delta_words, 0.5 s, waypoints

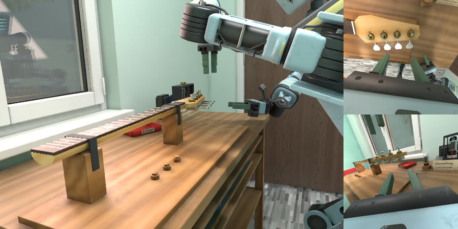R 254 196 1152, -98 -11 -16, -16 0 99, 40. L 148 40 1076, 0 100 0, 55 0 84, 60. Base. Camera 286, -1 19 98, 100 5 0

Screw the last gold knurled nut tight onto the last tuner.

done
